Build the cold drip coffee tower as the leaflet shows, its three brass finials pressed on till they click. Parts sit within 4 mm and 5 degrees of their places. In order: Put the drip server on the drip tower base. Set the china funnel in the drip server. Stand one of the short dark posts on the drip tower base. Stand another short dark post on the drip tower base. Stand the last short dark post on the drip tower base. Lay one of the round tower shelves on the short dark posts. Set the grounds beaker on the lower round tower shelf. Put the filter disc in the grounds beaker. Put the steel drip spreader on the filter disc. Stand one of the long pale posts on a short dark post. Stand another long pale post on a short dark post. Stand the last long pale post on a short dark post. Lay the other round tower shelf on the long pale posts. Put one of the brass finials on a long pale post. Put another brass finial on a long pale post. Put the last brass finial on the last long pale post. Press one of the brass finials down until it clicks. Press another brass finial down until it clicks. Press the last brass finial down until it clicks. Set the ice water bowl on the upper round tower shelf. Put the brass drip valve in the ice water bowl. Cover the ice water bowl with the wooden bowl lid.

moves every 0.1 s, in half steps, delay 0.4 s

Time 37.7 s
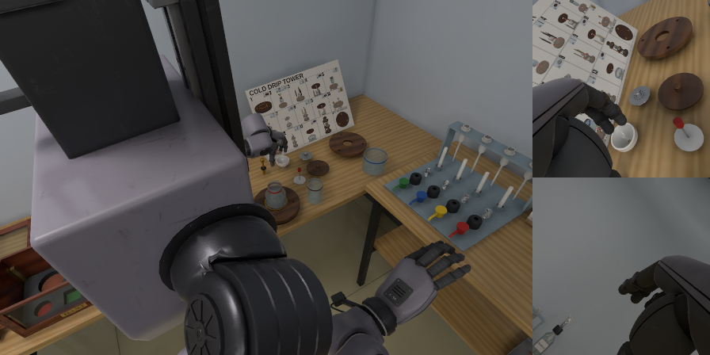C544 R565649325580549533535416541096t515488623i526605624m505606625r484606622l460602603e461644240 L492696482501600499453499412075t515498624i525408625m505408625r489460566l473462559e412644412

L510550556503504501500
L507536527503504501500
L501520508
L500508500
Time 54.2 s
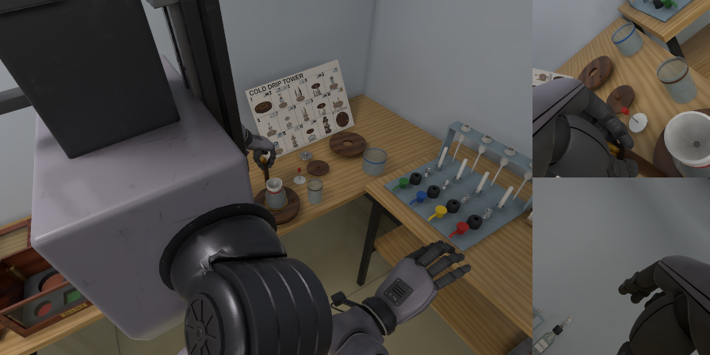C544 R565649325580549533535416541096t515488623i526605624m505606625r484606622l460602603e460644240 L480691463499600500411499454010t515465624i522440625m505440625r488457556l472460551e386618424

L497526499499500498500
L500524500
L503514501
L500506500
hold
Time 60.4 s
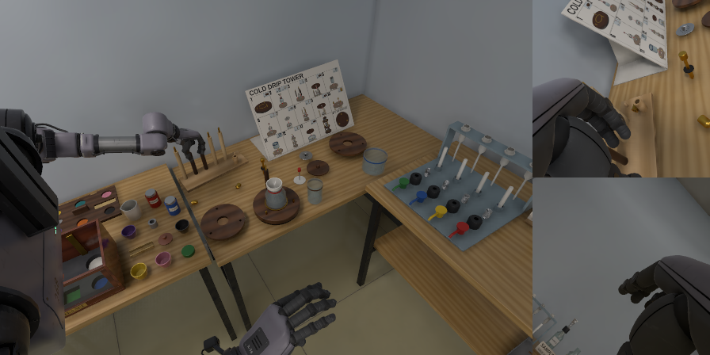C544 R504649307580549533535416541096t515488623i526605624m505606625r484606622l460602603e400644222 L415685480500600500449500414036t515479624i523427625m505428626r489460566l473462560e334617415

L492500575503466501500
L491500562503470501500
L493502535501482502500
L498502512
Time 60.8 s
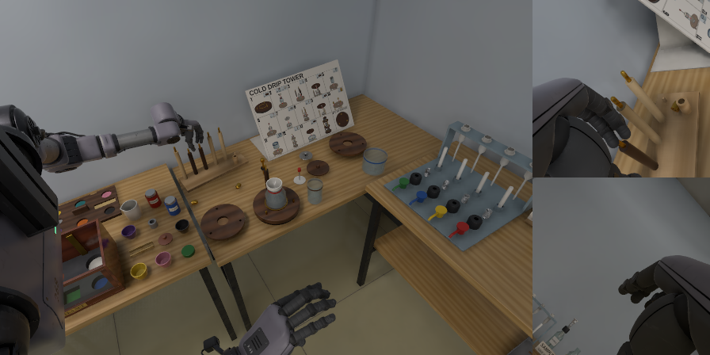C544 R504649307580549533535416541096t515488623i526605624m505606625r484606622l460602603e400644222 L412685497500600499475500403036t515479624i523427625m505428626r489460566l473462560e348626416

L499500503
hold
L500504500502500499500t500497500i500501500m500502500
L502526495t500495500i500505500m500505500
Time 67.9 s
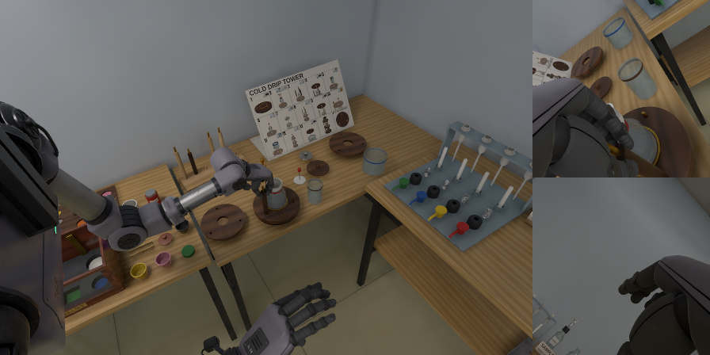C544 R504649307580549533535416541096t515488623i526605624m505606625r484606622l460602603e400644222 L478698434500600501421501439010t515466624i522441625m505440625r488457556l472460551e394654371

Lt500503500i500497500m500497500
Lt500506500i500495501m500495500r500501503l500501502
Lt500504500m500496500r500501505l501502505
Li500497500m500498500r500501505l501502505
L501494502r500501505l500501505
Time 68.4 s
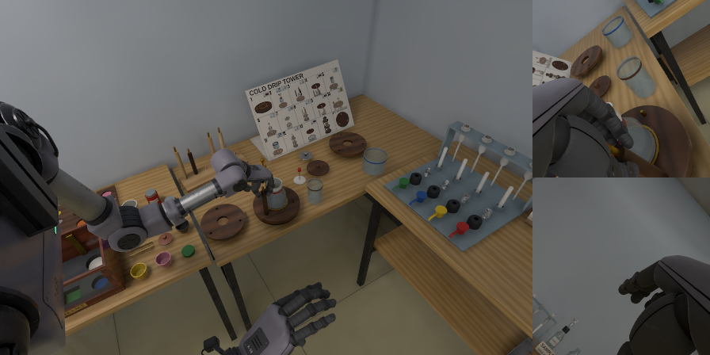C544 R504649307580549533535416541096t515488623i526605624m505606625r484606622l460602603e400644222 L478699434500600501421501439014t515468624i522439625m505438625r488457556l472460551e394654371

L501466502r500501505l500500504
L497436503t500501500i500498500m500499500r500501504
L480430519500494500500t500505500i500495500m500496500r500501502
L460444538500488500500t500506500i501494500m500494500l500500501
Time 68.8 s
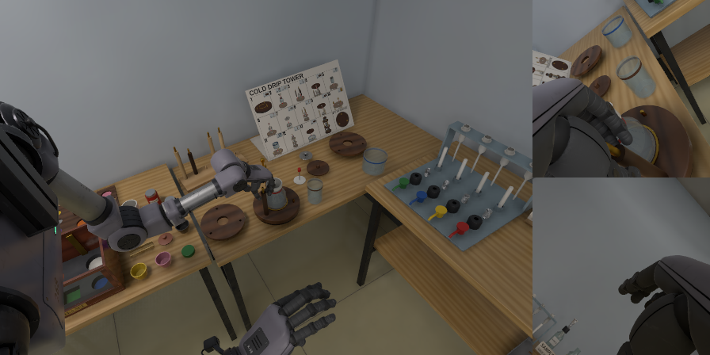C544 R504649307580549533535416541096t515488623i526605624m505606625r484606622l460602603e400644222 L478699434500600501421501439023t515472624i522435626m505434625r488458561l473462555e394654371

L439466556500484500500
L425488565500482500500
L419500572500480500500
L419502572500480500500
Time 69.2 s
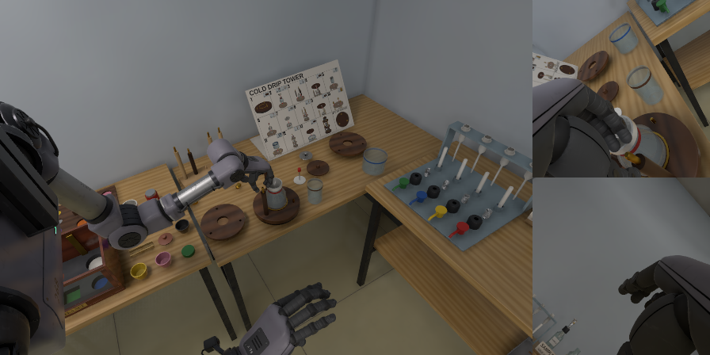C544 R504649307580549533535416541096t515488623i526605624m505606625r484606622l460602603e400644222 L477688436500600501422501438027t515474624i522432625m505432625r489460566l473462559e393654373

L423502571500480500500
L423502571498478501500
L421502571500478500500
L419502572500480500500
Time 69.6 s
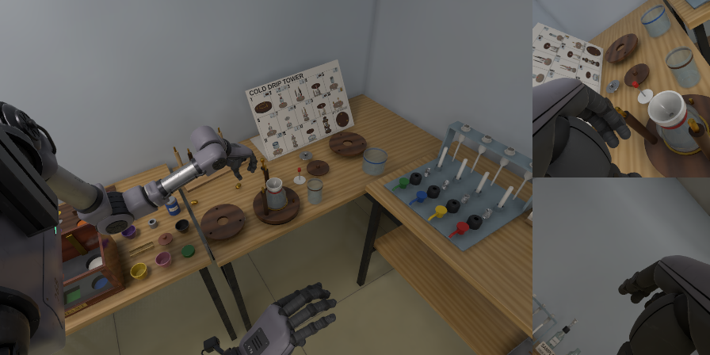C544 R504649307580550533535416541096t515488623i526605624m505606625r484606622l460602603e400644222 L461684449500600501431501428036t515478624i523428625m505427625r489460566l473462560e379652385

L419502572500480500500
L421500571500480500500
L423500571500480500500
L421502571500478500500
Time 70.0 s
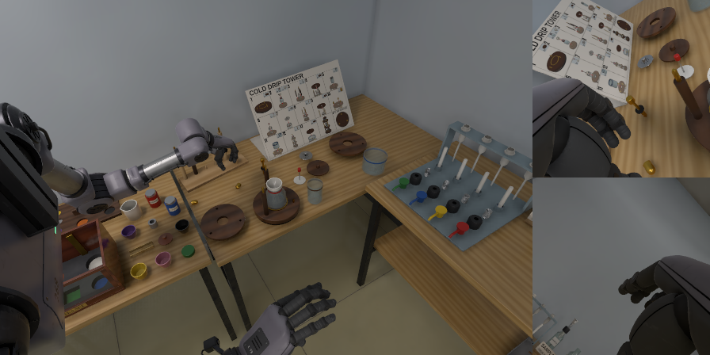C544 R504649307580549533535416541096t515488623i526605624m505606625r484606622l460602603e400644222 L445684464500600501443501418036t515478624i523428625m505427625r489460566l473462560e363645398

L422502569500480500500
L422502569500480500500
L422500569500480500500
L426500567500480500500
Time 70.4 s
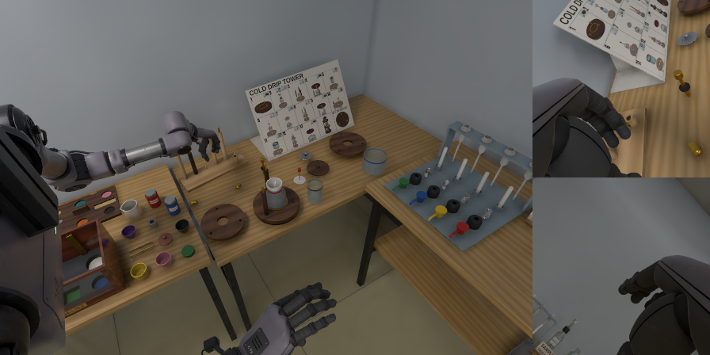C544 R504649307580549533535416541096t515488623i526605624m505606625r484606622l460602603e400644222 L428685479500600500455500411036t515478624i523428625m505427625r489460566l473462560e350634409

L437500558501484502500
L454502541501488502500
L474502521
hold
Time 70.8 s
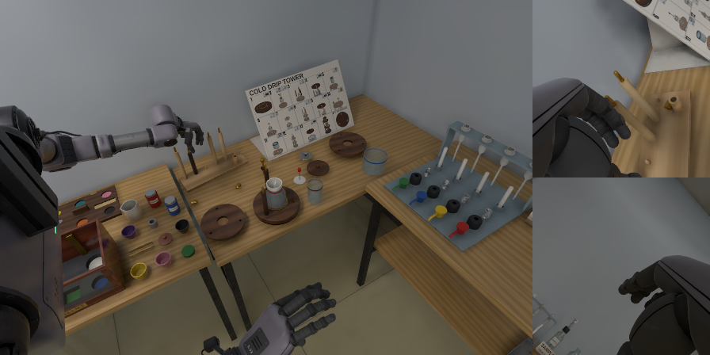C544 R504649307580549533535416541096t515488623i526605624m505606625r484606622l460602603e400644222 L411685494500600500469500405036t515478624i523428625m505427625r489460566l473462560e342623416

hold
hold
hold
L502526495500498500500t500497500i500501500m500502500
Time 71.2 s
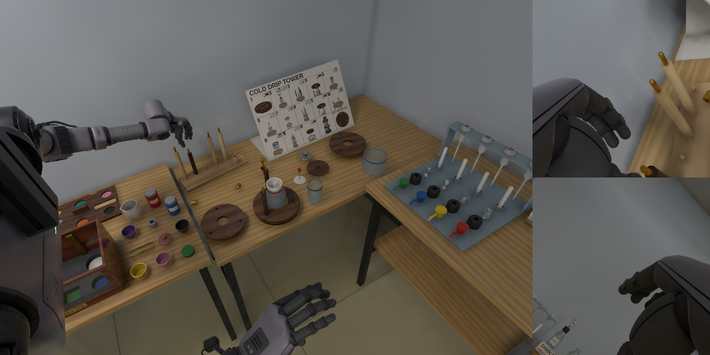C544 R504649307580549533535416541096t515488623i526605624m505606625r484606622l460602603e400644222 L400685503500600500478500402036t515478624i523428625m505427625r489460566l473462560e341618419

L503552490t500495500i500504500m500505500
L504564490
L501562497t500499500i500499500m500501500
L501552502t501493499i500502500m500503499r500500499l500500499
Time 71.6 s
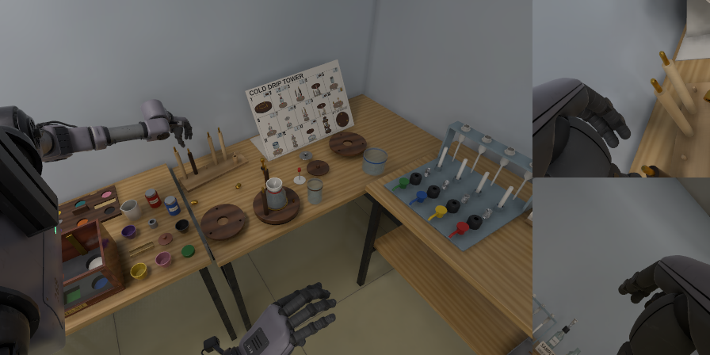C544 R504649307580549533535416541096t515488623i526605624m505606625r484606622l460602603e400644222 L400685503500600500478500402036t515478624i523428625m505427625r489460566l473462560e341618419

L500540500t501500500i500501500m500501500r500500501l500501500
L500522500502500499500t500498500i500501500l500501500
Lt500503500i500501500r500500501l500500501
hold
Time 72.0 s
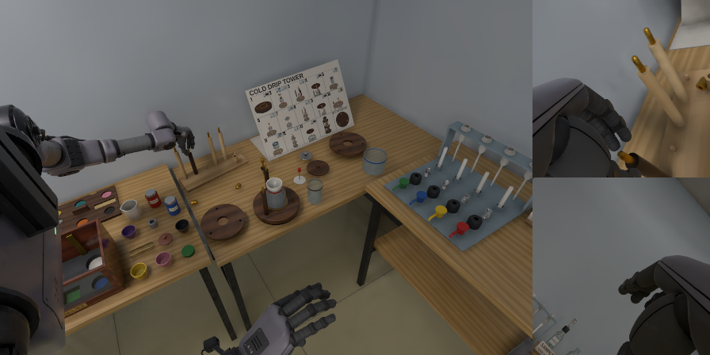C544 R504649307580549533535416541096t515488623i526605624m505606625r484606622l460602603e400644222 L401697502500600500479500402028t515474624i523430625m505432625r489460566l473462560e348628414

L500500500t500499500m500502500
Lt500495500i500504500m500505500
Lt500491500i499507500m500505500
Lt500496500i499507500m500505500
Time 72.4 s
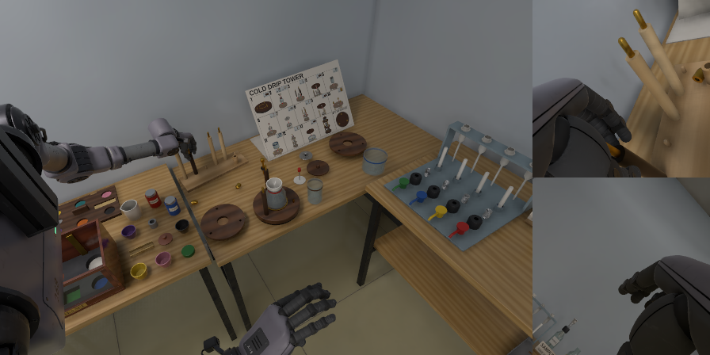C544 R504649307580549533535416541096t515488623i526605624m505606625r484606622l460602603e400644222 L401703502500600500479500402025t515472624i522431625m505433625r489460566l473463560e352632412

Lt500497500m500505500
Lt500501500i500501500m500501500
Lt501492498i500503499m500503498r500500498l500500498
Lt501484495i500506498m500506497r500500497l500500497
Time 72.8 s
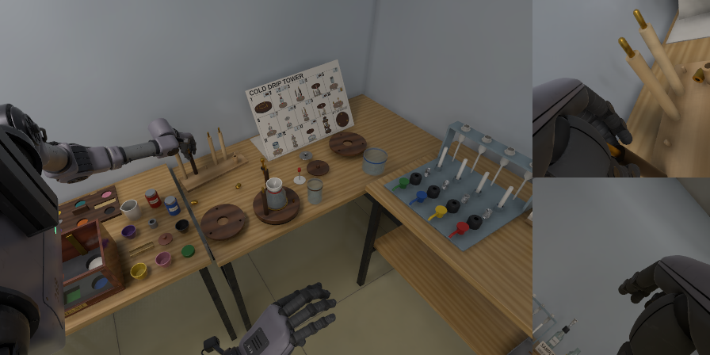C544 R504649307580549533535416541096t515488623i526605624m505606625r484606622l460602603e400644222 L401703502500600500479500402017t515468624i522436625m505437625r489460566l473463560e352632412

Lt502479492i499509497m500509496r500500497
Lt501485494i499507497m500507496r500500497l500500497
Lt501488496i499507498m500507497r500500497
Lr500500497l500500498
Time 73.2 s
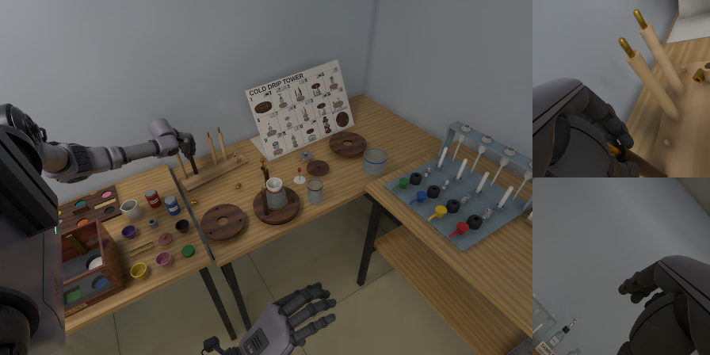C544 R504649307580549533535416541096t515488623i526605624m505606625r484606622l460602603e400644222 L401703502500600500479500402012t515467624i522440625m505439625r489460566l473463560e352632412

Lr500500497l500500498
L500494500r500499497l500500498
L506466500500502500500
L517440495500504500500r500499498l500499498
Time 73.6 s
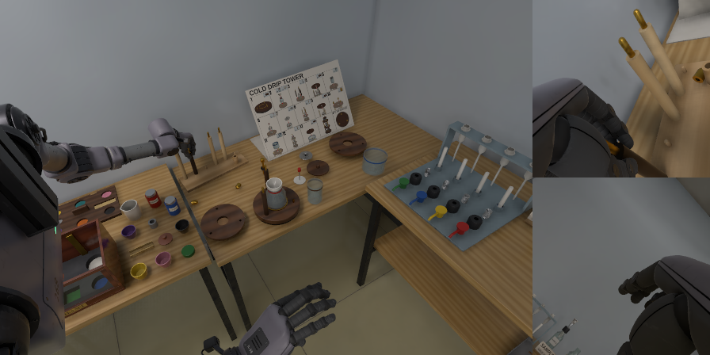C544 R504649307580549533535416541096t515488623i526605624m505606625r484606622l460602603e400644222 L401703502500600500479500402010t515464623i522440625m505439625r489460562l473463556e352632412

L549450482500512500500t501486495r500499498
L583476470498520501500
L605494461498524501500t501487496r500499499l500499499
L608496462500526500500r500499499
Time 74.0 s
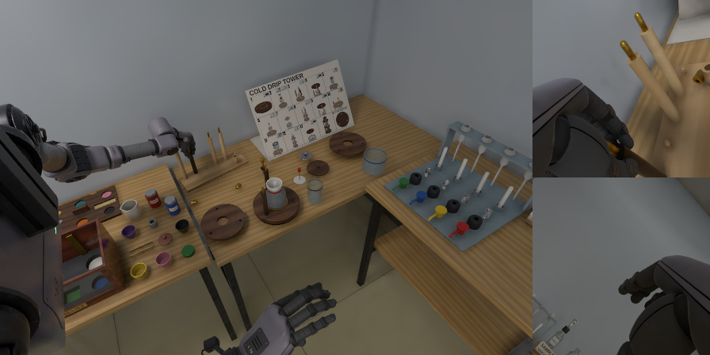C544 R504649307580549533535416541096t515488623i526605624m505606625r484606622l460602603e400644222 L401700502500600500478500402010t515465624i522440625m505440625r488459558l473463554e350630413

L603498462499524498500l500499499
L603496462499524498500
L605496461500522500500
L604494464500522500500
